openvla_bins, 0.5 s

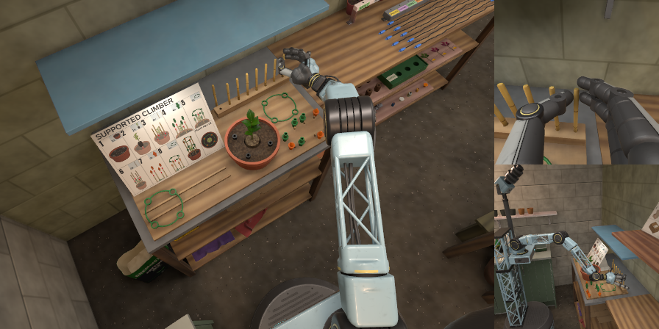R 163 -448 1366, -55 -63 55, 82 -52 23, 9, tips 0 -18 176, 30 9 178, 0 15 178, -30 121 160. Base. Camera 2051, -3 -43 -90

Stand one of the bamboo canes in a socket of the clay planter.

128 123 118 128 128 128 0 128 140 123 128 120 124 128 118 124 128 117 137 128 128 128
